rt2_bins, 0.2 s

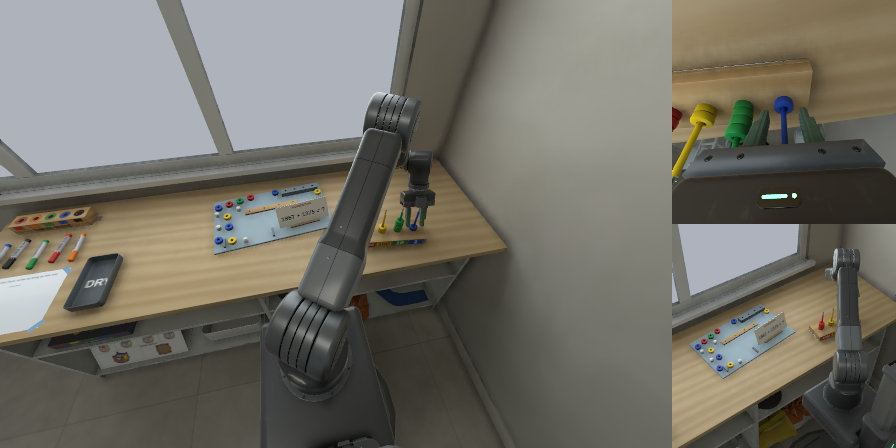R 451 -424 64, -42 5 -91, -11 -99 0, 42. Base. Head -11 49. Camera -91 -18 764, 64 -13 -76, -20 -98 0

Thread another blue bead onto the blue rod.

0 128 128 160 128 128 128 158 128 128 128 128 128
